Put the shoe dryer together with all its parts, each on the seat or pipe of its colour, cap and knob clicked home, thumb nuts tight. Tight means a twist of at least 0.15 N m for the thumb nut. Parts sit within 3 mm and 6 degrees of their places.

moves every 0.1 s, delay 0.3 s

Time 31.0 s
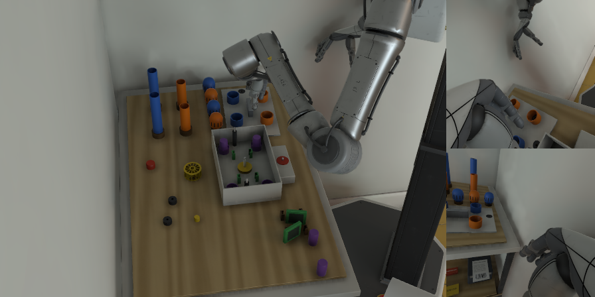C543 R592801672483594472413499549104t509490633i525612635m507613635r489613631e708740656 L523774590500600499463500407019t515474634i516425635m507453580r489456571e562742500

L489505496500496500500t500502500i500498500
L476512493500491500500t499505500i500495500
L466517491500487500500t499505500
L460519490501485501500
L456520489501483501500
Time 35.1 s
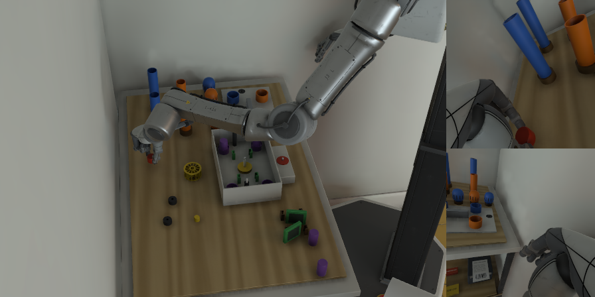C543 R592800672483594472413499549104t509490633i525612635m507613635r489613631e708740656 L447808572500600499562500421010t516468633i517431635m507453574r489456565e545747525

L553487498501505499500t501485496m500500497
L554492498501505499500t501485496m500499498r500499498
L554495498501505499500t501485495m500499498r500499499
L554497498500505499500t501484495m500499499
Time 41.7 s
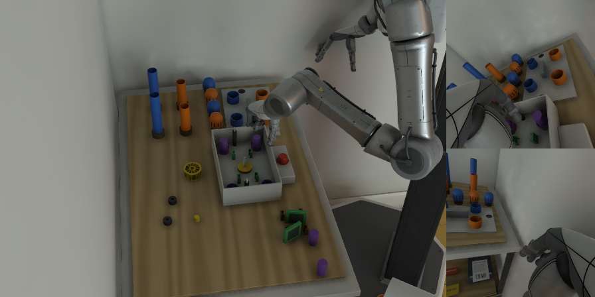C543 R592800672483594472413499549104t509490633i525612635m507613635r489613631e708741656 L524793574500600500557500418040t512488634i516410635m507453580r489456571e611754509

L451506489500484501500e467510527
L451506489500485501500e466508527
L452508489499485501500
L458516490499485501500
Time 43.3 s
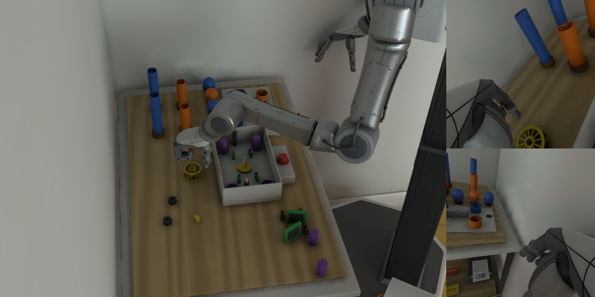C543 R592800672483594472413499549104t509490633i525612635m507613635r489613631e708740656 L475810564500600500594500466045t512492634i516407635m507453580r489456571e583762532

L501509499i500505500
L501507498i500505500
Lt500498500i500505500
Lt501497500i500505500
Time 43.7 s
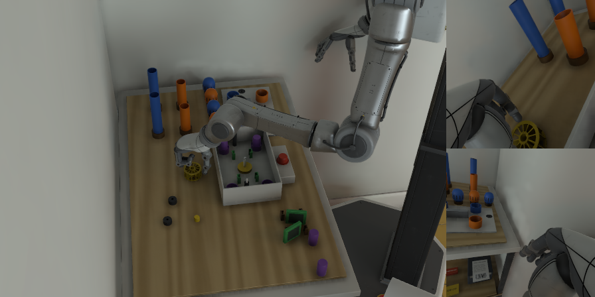C543 R592800672483594472413499549104t509490633i525612635m507613635r489613631e708740656 L475815564500600499594500466039t512489634i516414635m507453580r489456571e583762534

Li500504500
Lt501497500i500504500
Lt501496500i500504500
Lt501496500i500504500
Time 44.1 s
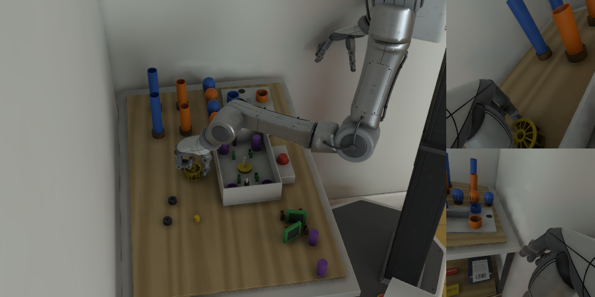C543 R592800672483594472413499549104t509490633i525612635m507613635r489613631e708740656 L475817564500600499594500466033t513486634i516421635m507453580r489456571e584762534

Lt500498500i500502500
Lt500494500i500506499m500500499r500500499
Lt500490499i501510498m500500496r500500497
L501499499t500488498i501511497
L501489499501498500500t501487498i502513497m500500497r500500497e497499496
L503478499501495500500t501487498m500500497r500500497e497498491
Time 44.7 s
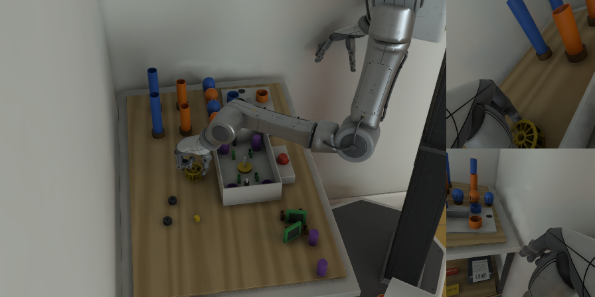C543 R592800672483594472413499549104t509490633i525612635m507613635r489613631e708740656 L475817564500600499594500466028t513483634i516424636m507453579r489456571e584762534

L508467499500492500500t500488499m500500497r500500497e503500498
L516459500500490500500t500488499m500500497r500499497e510503506
L528460501500488499500t500488499m500500497r500499497e518502502
L540466502500487499500t501488498m500500497r500499497e524500494
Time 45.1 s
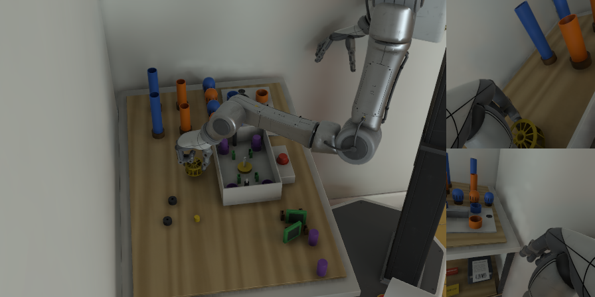C543 R592800672483594472413499549104t509490633i525612635m507613635r489613631e708740656 L476810564500600500596500471026t513481634i517425635m507453575r489456566e584762531

L548474502500486500500t501488498m500500497r500499497e529498486
L552484502500486500500t501488498m500500497e533497487
L553496503501487499500t500488498m500499498r500499498e536496491
L548507503501488499500t500488498r500499499e533495492
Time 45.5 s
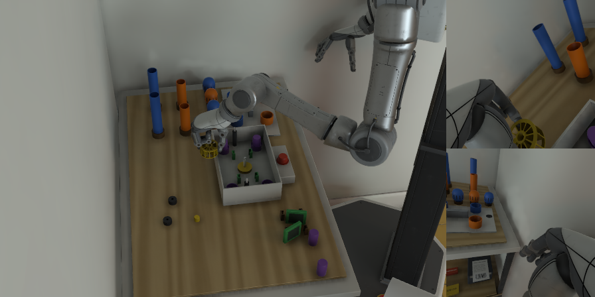C543 R592800673483594472413499549104t509490633i525612635m507613635r489613631e708740656 L490794565499600500599501489026t513481634i517426635m507453571r489455563e593762530

L534518502500489499500t500488498m500499499r500499499e522496494
L518524500500492499500t500488499e512498502
L507518499t500488499
Lt500488499
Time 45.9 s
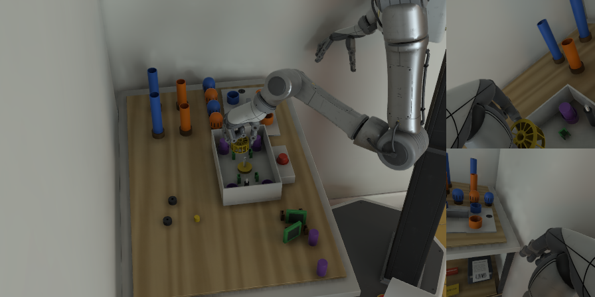C543 R592800672483594472413499549104t509490633i525612635m507613635r489613631e708741656 L511793567499600500600501509026t513481634i517426635m507452568r489454560e609760524

L501501499t501488498
Lt501488498
L501501499t501488498
L499507498500499500500t500488498
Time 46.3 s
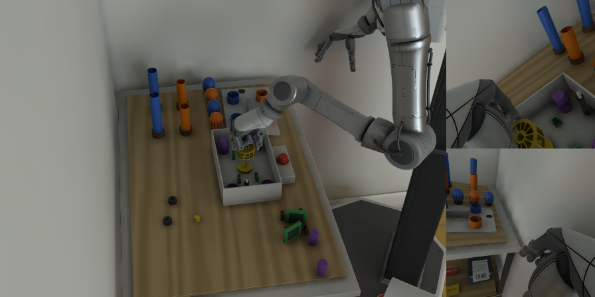C543 R592800672483594472413499549104t509490633i525612635m507613635r489613631e708741656 L513799567500600500599500514026t513481634i517426635m507451568r489454560e614759524

L498513498t500488498
L499513498t500488498
L500510499501500500500t500488498
L500506499t500488498
Lt500488499
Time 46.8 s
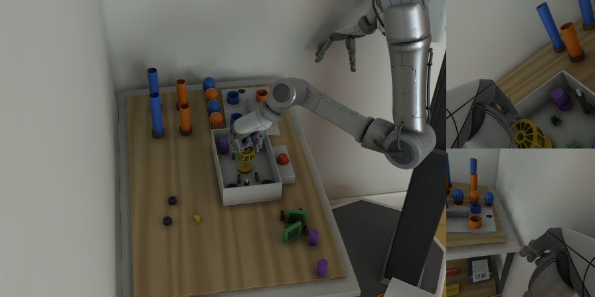C543 R592800672483594472413499549104t509490633i525612635m507613635r489613631e708740656 L513802567500600500599500515026t513481634i517426635m507451568r489454560e614760525

Lt500488499
Lt500488499
Lt500488498
L501504498t500492499i500508499
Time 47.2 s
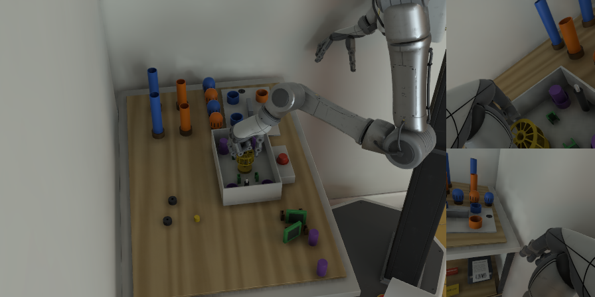C543 R592800672483594472413499549104t509490633i525612635m507613635r489613631e708740656 L513805567500600500599500515026t513481634i517426635m507451568r489454560e614760525

L501507498t500495499i500505499m500500501r500500501
L501509499t500495499m500501503r500501502
L501510499t500495499r500501503
L501511499t500494499i501506499m500501503
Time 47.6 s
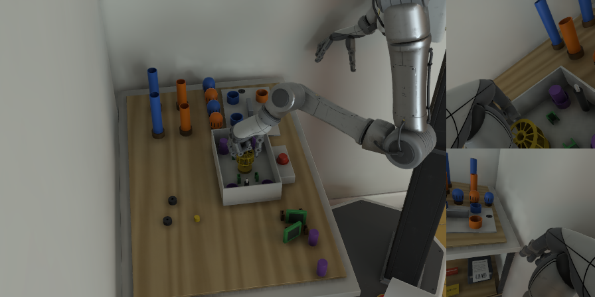C543 R592800672483594472413499549104t509490633i525612635m507613635r489613631e708740656 L513805567500600501599500515026t513481634i517425635m507451568r489454560e614760525

L501511499t500493499i501508499m500500501
L501509499t500492499i501509498m500500499
L500505499500500501500t500491499i501510498m500499498r500499498
Lt500490499i501512498m500499498
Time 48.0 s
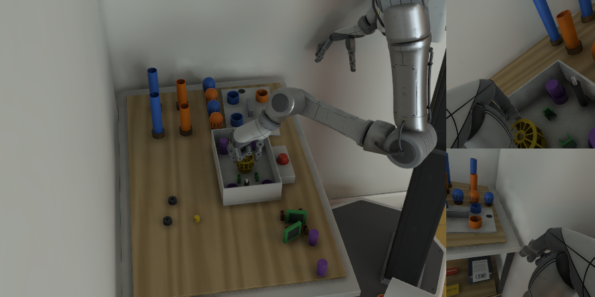C543 R592800672483594472413499549104t509490633i525612635m507613635r489613631e708740656 L513810567500600500599500515026t513481634i516425635m507453571r489454563e615760525

L501501499500500500500t500488499m500499498
Lt500488499r500500499
Lt500490499i502510498
Lt500492499i502508498e496501499
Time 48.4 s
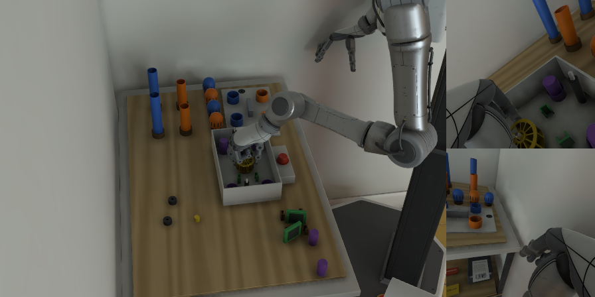C543 R592800672483594472413499549104t509490633i525612635m507613635r489613631e708740656 L513812567499600500599500514026t513481634i516426635m507452569r489454561e615760526

Lt500497500i500503500
L502501499t500501500i499500500e494500495
Li499499500e495500495
L502501499t500501500
Lt500502500i501500500
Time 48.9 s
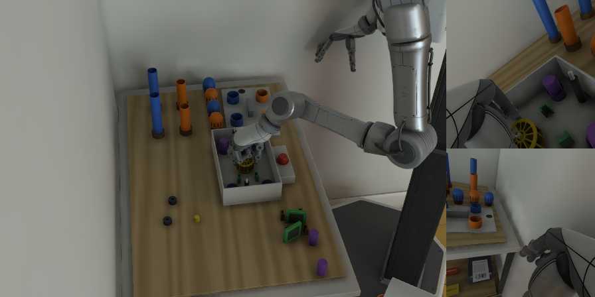C543 R592800672483594472413499549104t509490633i525612635m507613635r489613631e708741656 L513812567500600500599500515027t513481634i517425635m507451568r489454561e614760525

L503498498t499503500i500498500
L502486498500499500500t499506500i500492500m500501504r500501503
L502472497500498500500t499508500i501487500m500501506r500502506
L505462489500495500500t498510500i501483499m500500506r500503507
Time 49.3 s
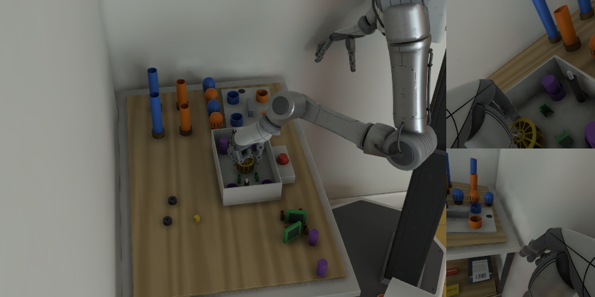C543 R592800672483594472413499549104t509490633i525612635m507613635r489613631e708741656 L513812567500600500599500514030t513483634i516422636m507451568r489454561e614759523

L510461478500492500500m499500506r500501506e506498498
L516472466500490500500i500496500m499501506r500501505e514494491
L520485455500490499500t500500499i500501501r500500503e523490487
L522497450500490499500t500498500e529487486
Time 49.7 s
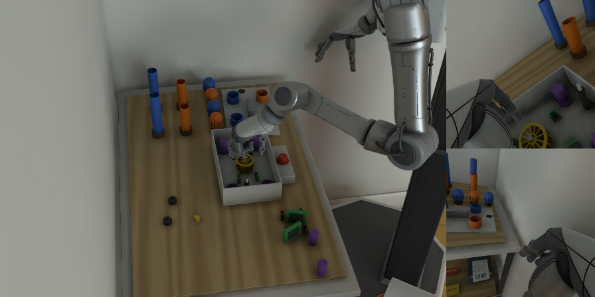C543 R592800672483594472413499549104t509490633i525612635m507613635r489613631e708741656 L515801565500600500598500518044t512490634i517409636m507452573r489456566e615759523

L523505450500490500500i499502500m500500501e531485487
L524510450500489500500t500499500e531484489
L523511450499489500500e529484491
L523512451499490500500
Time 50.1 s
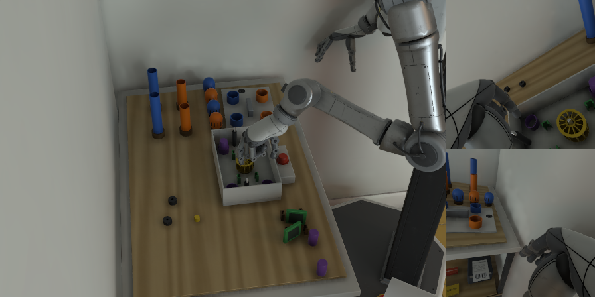C543 R592800672483594472413499549104t509490633i525612635m507613635r489613631e708740656 L522793548500600501595500532048t511493634i517405636m506453579r489457571e626754517

L523513451500490500500
L522513452500490500500
L521512455499491500500
L518510462499492500500
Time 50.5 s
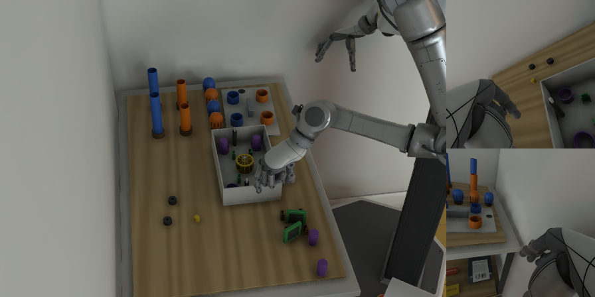C543 R592800672483594472413499549104t509490633i525612635m507613635r489613631e708740656 L532798527500600500588500547047t512492634i516406635m506453580r489457571e639746511

L513507471499494500500e509493498
L507505484500496500500
L503502494
hold
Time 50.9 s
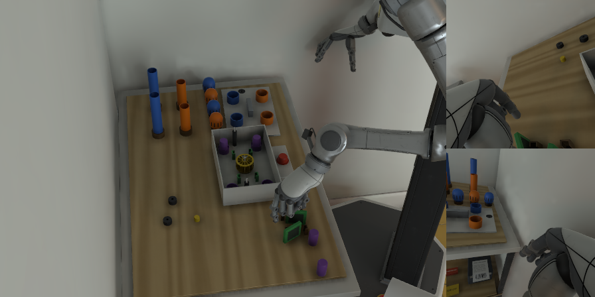C543 R592800672483594472413499549104t509490633i525612635m507613635r489613631e708741656 L541803508500600501581499558047t512492634i516406635m506453580r489457571e648740510

hold
L500509499t500499500i500501500
L500516499499501500500t501495500i501504500
L500516499
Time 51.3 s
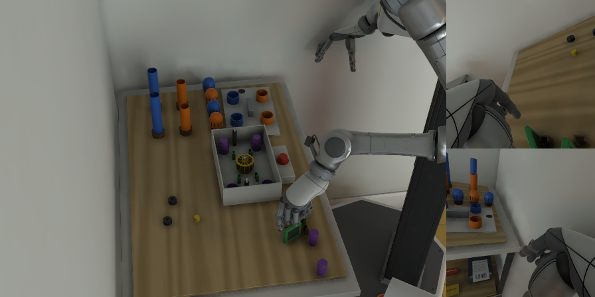C543 R592800672483594472413499549104t509490633i525612635m507613635r489613631e708741656 L543803504500600501579499561047t512492634i516406635m506453580r489457571e650738509

L500513499i500505500
L500510499t501497500i500505500
L500508499t501497500i500505500
Li500505500
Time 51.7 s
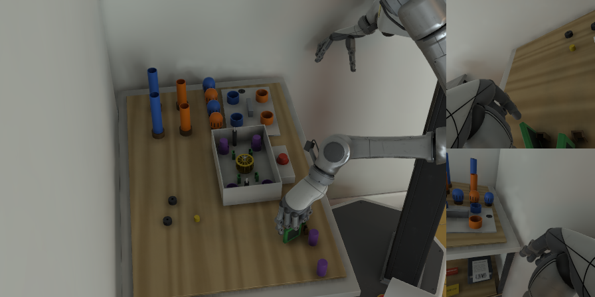C543 R592800672483594472413499549104t509490633i525612635m507613635r489613631e708741656 L543808504500600499580500560042t512489634i516409635m506453580r489457571e649740511

L501502498t500498500i500505500
Lt500498500i500505500
Li500501500
Lt500498500i500504499
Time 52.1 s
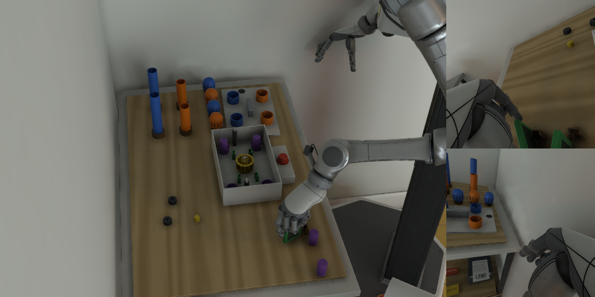C543 R592800672483594472413499549104t509490633i525612635m507613635r489613631e708741656 L542811504500600500580500560035t513486634i516415636m506453580r489457571e648741512

L500500499t500492499i501510498m500500498r500500498
L500495499t501485498i502517497m500500496r500500497
L501489499t501483498r500500497
L501483499t501482498i501517497m501500497r500500497
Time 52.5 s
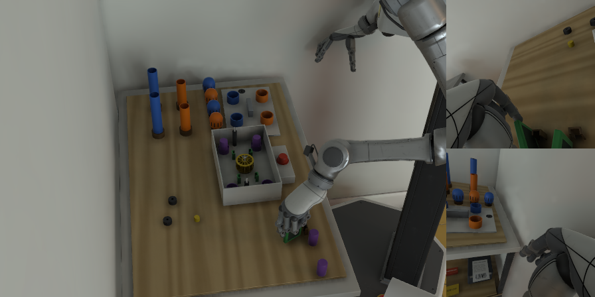C543 R592800672483594472413499549104t509490633i525612635m507613635r489613631e708741656 L543812504500600500580500560034t513485634i516417635m506453580r489457571e648741512

L500477499t501482498m501500497r500500497e501495492
L498469502t501482497m500500497r500500497e499495490
L495464507t501483497m500500497r500499497e496499492
L489465519500501500500t501483497m500500497r500499497e488508498
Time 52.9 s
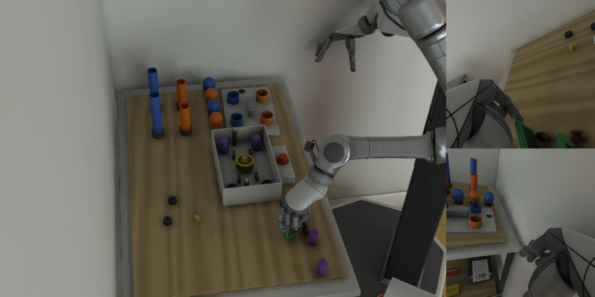C543 R592800672483594472413499549104t509490633i525612635m507613635r489613631e708741656 L543807504500600499580500561032t513484634i517419635m507453576r489457567e649740511

L483470531500503500500t501483498m500500497r500499497e478516502
L478479540501509500500t501483498m500500497e471518501
L475488544501514500500t500483498m500499497r500499498e467517498
L475496544501517500500t500483497
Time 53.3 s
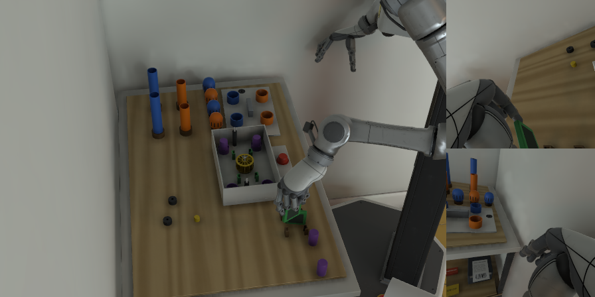C543 R592800672483594472413499549104t509490633i525612635m507613635r489613631e708741656 L540792508500600499580500560032t513484634i516419635m507453572r489456563e648739507

L475502544501518500500t500483497m500499499r500498499
L475506545501517500500t500483497
L476509545501516500500t500483498
L478515542501513500500t500483498
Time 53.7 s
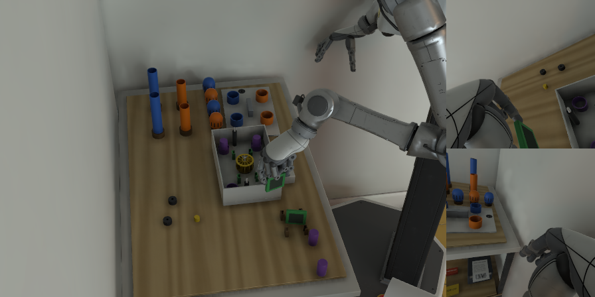C543 R592800672483594472413499549104t509490633i525612635m507613635r489613631e708741656 L528786530500600500591500541032t513484634i516419635m507452568r489454561e631747506

L480521536501510500500t500483498e469515513
L487524523t500483497e480510511
L493524512t500483497
L498516504t500483497
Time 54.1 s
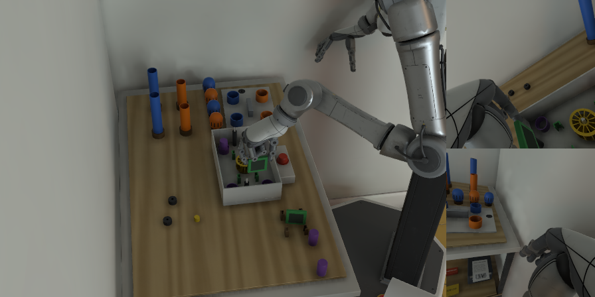C543 R592800672483594472413499549104t509490633i525612635m507613635r489613631e708740656 L519790547500600500597500523032t513484634i516419635m507452568r489453560e621752509

Lt500483498
Lt500483498
Lt500483498
L500501498500500500500t500482497
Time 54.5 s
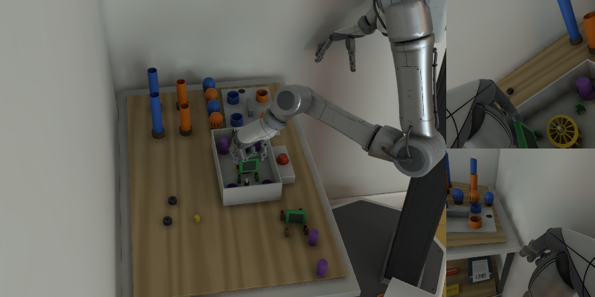C543 R592800672483594472413499549104t509490633i525612635m507613635r489613631e708740656 L515799554500600500598500518032t513484634i516419635m507452568r489453560e616755513

L499506499499501500500t500482497
L498511500498501499500t500483497
L499511499t500483497
L500508499499500500500t500483497
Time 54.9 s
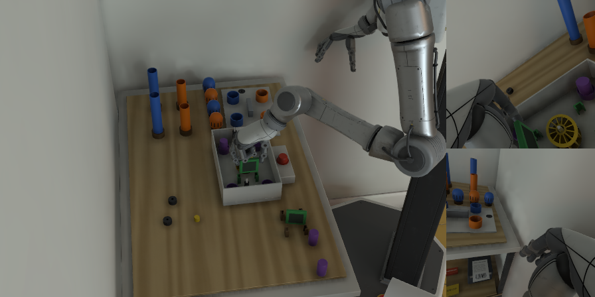C543 R592800672483594472413499549104t509490633i525612635m507613635r489613631e708741656 L515799554500600500598500518032t513484634i516419635m507452568r489453560e616755513

L501509499t499483498
L501510499t499483498
L501511498t499483498
L500510499t499482497
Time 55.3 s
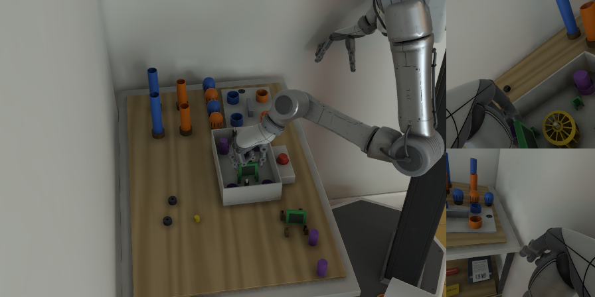C543 R592800672483594472413499549104t509490633i525612635m507613635r489613631e708741656 L514804554501600498598499518032t513484634i516419635m507452568r489453560e615756514

L500508499t499482497
L501505499t499482497
L501503498t499483497
Lt499483497i503517497
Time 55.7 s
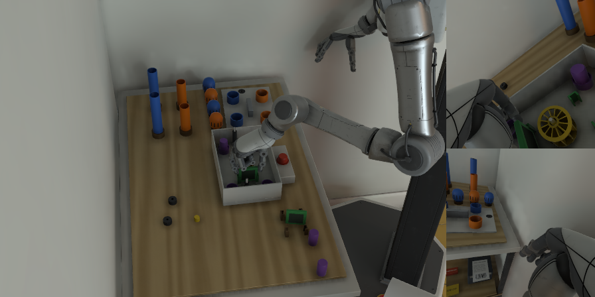C543 R592800672483594472413499549104t509490633i525612635m507613635r489613631e708741656 L514808554501600498598499518032t513484634i516419635m507452568r489453560e616756515

Lt499483497
Lt499483498i502517497
Lt499487499i501513498
L501501499t500496500i500504500
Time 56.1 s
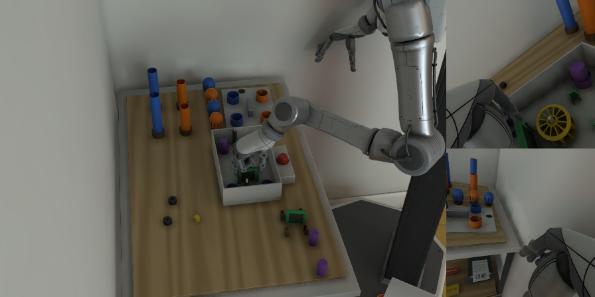C543 R592800672483594472413499549104t509490633i525612635m507613635r489613631e708740656 L515809554501600498598500518032t513484634i517419635m507452568r489453560e616756515

Lt500500499i500499500
L502501499t500501500
hold
Lt500501500i500499500
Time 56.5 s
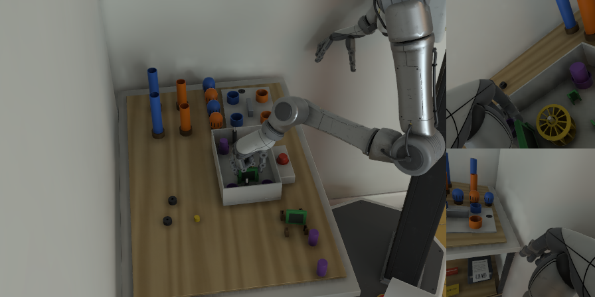C543 R592800672483594472413499549104t509490633i525612635m507613635r489613631e708741656 L515809554501600498598500518033t513484634i517418635m507452568r489453560e616756515

L501498499t499503500i500498500
L501487499t499505500i500493500m500501504r500501503
L502475496500498500500t500503500i500493500m500501507r500503506e497500498
L508471485500493500500i500496500m500502508r500503507e504498498
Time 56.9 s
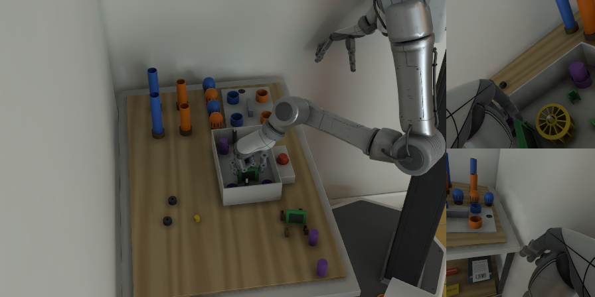C543 R592800672483594472413499549104t509490633i525612635m507613635r489613631e708741656 L515809554501600498598500518036t513486634i517416635m507452568r489453560e616756515

L515474472501487500500t500499500m500500507r500502507e515497500
L521483463501485500500m500500505
L525493457500484500500r500500503
L526501454500484500500m500500502
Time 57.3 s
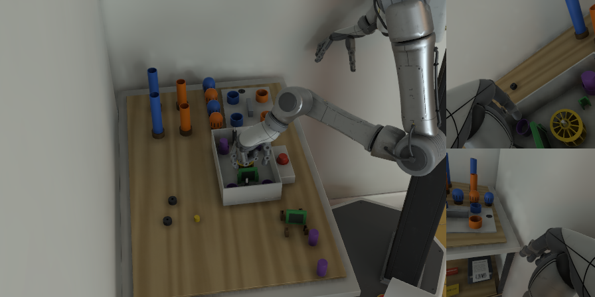C543 R592800672483594472413499549104t509490633i525612635m507613635r489613631e708740656 L517799550501600498597500525041t512489634i517410635m507454576r489456567e617755514

L525505453500484500500r500500501
L525507454500484500500e526488500
L525508455499484500500
L526508454499484500500
